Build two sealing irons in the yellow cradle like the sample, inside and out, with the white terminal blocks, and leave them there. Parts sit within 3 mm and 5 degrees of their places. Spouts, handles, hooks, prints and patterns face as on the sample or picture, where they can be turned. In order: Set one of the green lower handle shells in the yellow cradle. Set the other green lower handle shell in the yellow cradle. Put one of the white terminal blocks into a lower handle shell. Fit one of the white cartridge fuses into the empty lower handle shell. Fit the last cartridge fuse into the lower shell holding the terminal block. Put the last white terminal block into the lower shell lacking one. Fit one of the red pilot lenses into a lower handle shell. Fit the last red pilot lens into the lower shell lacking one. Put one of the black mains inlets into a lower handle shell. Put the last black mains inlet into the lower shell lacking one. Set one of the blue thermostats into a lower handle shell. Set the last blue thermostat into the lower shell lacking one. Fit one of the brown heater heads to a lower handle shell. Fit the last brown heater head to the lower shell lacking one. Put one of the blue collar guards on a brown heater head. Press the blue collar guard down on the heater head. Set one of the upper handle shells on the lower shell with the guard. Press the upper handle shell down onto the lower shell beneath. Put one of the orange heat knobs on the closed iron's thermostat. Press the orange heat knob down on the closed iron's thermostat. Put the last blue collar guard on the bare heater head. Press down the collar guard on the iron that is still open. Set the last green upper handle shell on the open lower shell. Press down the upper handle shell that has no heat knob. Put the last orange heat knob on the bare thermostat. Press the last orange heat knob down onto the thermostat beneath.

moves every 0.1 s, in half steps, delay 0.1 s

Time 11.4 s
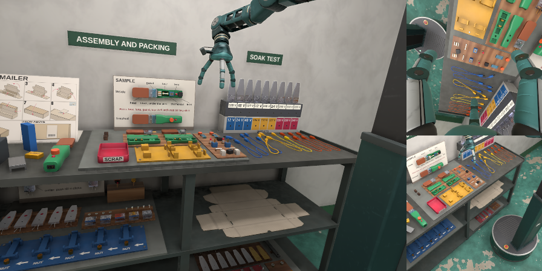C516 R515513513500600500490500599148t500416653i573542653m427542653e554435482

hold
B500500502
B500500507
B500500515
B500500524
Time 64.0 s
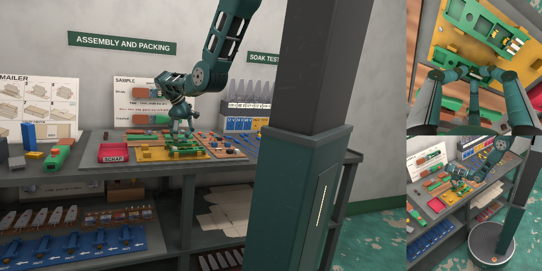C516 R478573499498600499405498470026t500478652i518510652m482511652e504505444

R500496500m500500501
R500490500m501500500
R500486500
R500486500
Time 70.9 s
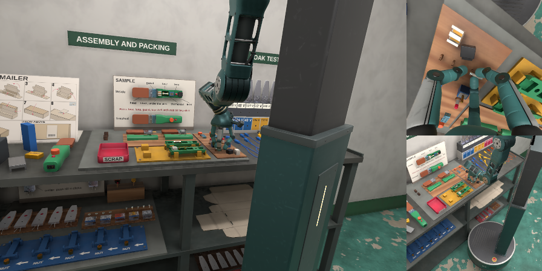C516 R522579503500600500405500468015t500476652i510506653m490506653e520510434

Ri497498498m505497498
Ri496498498m506497498
Ri495497497
Rm506497497
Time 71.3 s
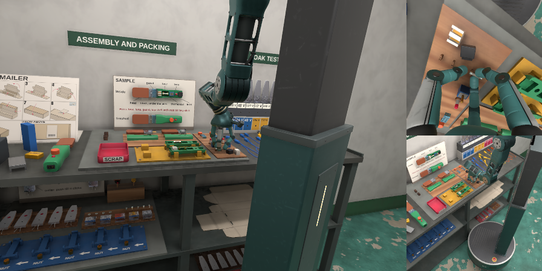C516 R522579503500600500405500468014t500476652i510506653m491505653e520510434

hold
R500498500
R500488500
R496474498
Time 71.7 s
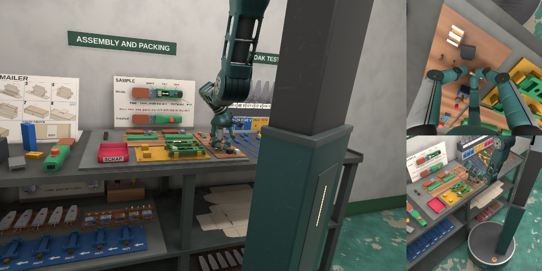C516 R522579503500600500405500468013t500476652i509505653m491505653e520510434

R478460486
R456454471500502500500
R433458459500504500500
R421466451
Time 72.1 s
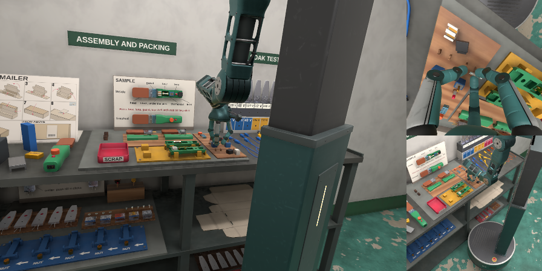C516 R518571501500600500405500469013t500476652i509505653m491505653e520510432

R416474449
R415480446
R415490446
R416500447497498501500
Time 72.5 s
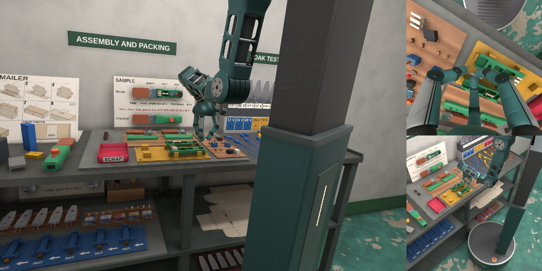C516 R501565490501600501405501470013t500476652i509505653m491505653e518511428

R429514457497496501500
R447524467
R471528482
R489524495
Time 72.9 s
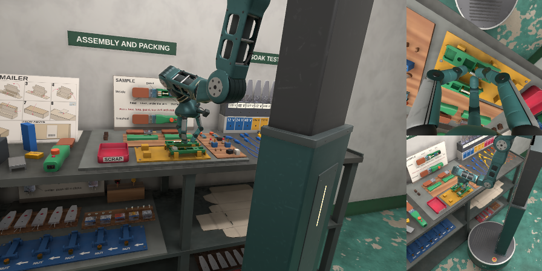C516 R486568481501600500405501468013t500476652i509505653m491505653e515511428

R498514499
hold
hold
hold
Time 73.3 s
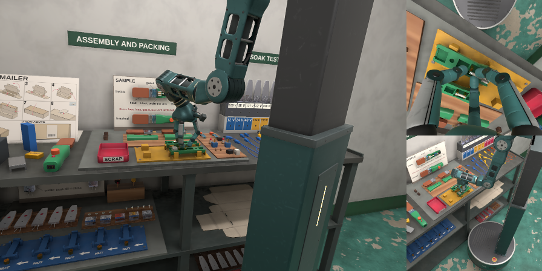C516 R485571480500600500405500468013t500476652i509505653m491505653e515510428

R499504502502498496500
R499508502502496495500
R497508501
R500508500
hold
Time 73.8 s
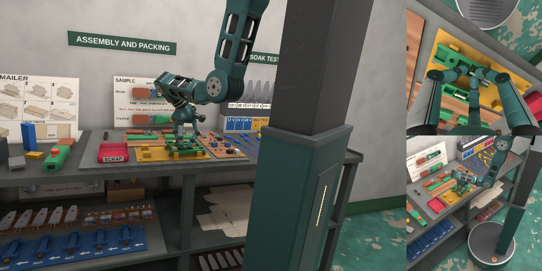C516 R485572480503600501406503467013t500476652i509505653m491505653e514510428

R501502498
hold
hold
Ri499500500m499500500
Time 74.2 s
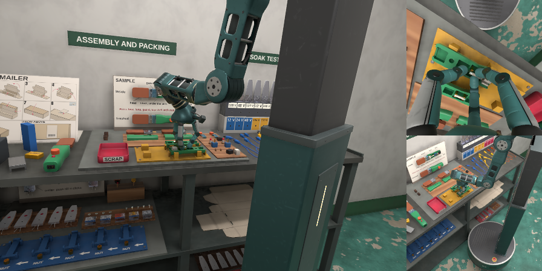C516 R485572480503600501406503467013t500476652i509505652m491505653e514510428

hold
Rt500499500i501500500
Rt500498500
Rt500497500i502501500m499501500
Rt500497500i502501500m498501500
Ri503502500m498501500
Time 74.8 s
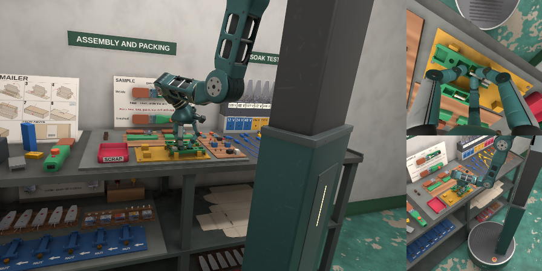C516 R485573480503600501406503467018t500474652i511506653m490506653e514510428

Rt500501500i502501500m498501500
Rt500503500i504502500m496502500
Rt500504500
Rt500504500i504502500
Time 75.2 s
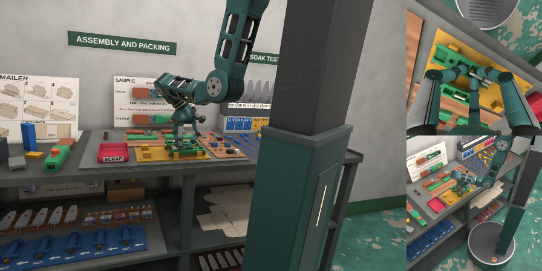C516 R485573480503600501406503467021t500475652i514508652m487507652e514510428

R500494500t500503500m497502500
R500486500t500502500i503502500
R500484500i503502500m496502500
R500486500
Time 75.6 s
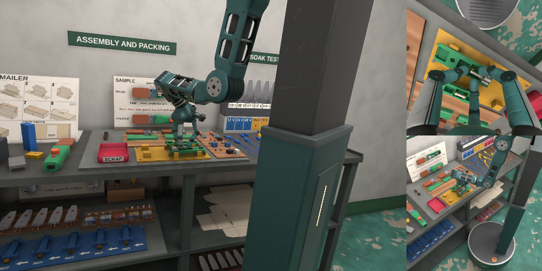C516 R485571480503600501406503467023t500478652i517510652m484509652e514510428

hold
hold
hold
R500500500500488500500t500505500i496498500m505497500
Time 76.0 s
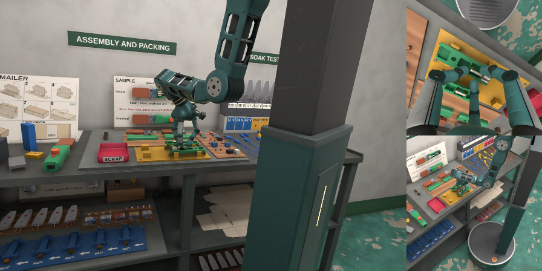C516 R485569480503600501406503467026t500478652i519511652m482510653e514510428

R499500497500476500500
R497500497499464502500t500505500i496498500
R497500497498456504500t500505500i496498500m505497500
R500500496499454502500t500505500i496498500m505497500
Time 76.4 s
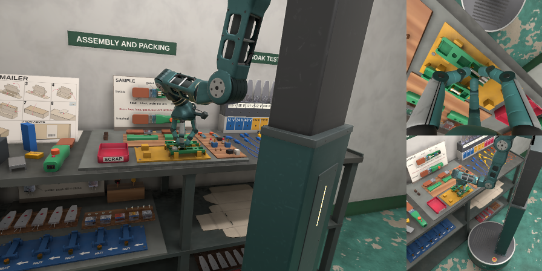C516 R484569479502600501414502449016t500484652i515509652m487508653e516511426

R500500496499456502500t500505500i496498500m505497500
R499500497499466502500t500505500i496498500m505497500
R498500499499478502500t500505500i496498500m505497500
R498504499t500505500i496497500m505497500
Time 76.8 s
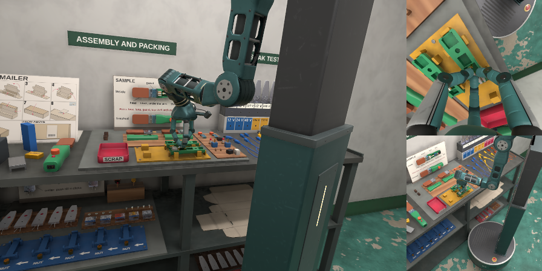C516 R484569479500600500432500427004t500490653i511506653m492504653e520511422

R500510500t500505500i495497500
R500512500500500500500i495497500m503498499
R501516498t500508496i492495495m510494494
R501522498t500515491i483490488m518489487
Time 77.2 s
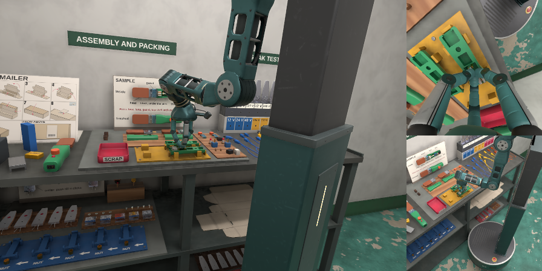C516 R484570479500600500434500425000t500493654i508504654m494504654e521511421

R503528499t500524484i473484477m528484476
R503528499t500531478i465480467m536479465
R502528496t500530479m535480467
R502530496
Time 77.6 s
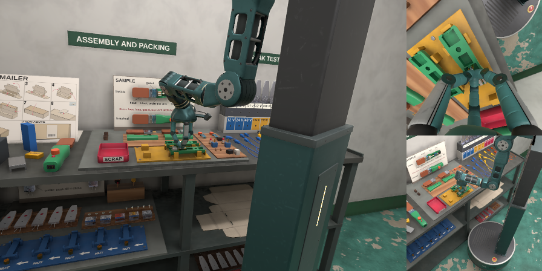C516 R484571479500600501434501425000t500495652i506503652m495503652e521511421

R502528496
R502520496
R502510496
R502498496i467481469
